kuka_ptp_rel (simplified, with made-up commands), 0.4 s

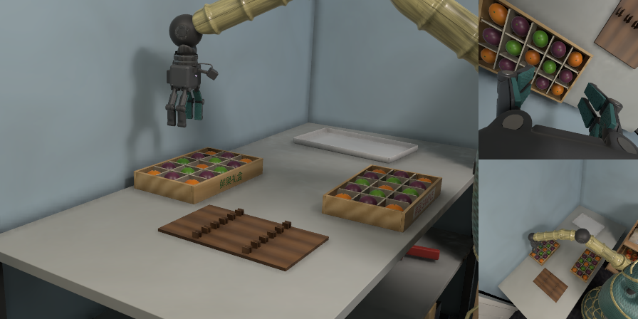R joints 128 -6 12 64 -7 -65 12, 934 -51 980, 0 0 -100, -5 100 0, 89. Torso joints 543. Base. Camera 166 1323 1321, 39 -88 -28, -91 -41 3

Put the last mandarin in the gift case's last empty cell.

END
